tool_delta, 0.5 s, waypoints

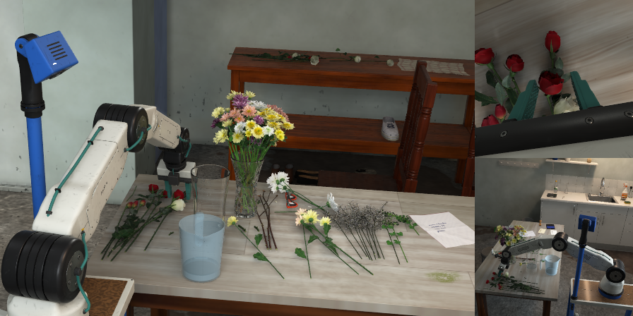R -152 963 2109, 6 95 31, 98 0 -18, 50. Camera 1000, 1 37 93, 100 -3 0

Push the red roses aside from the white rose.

R501499509500500500496
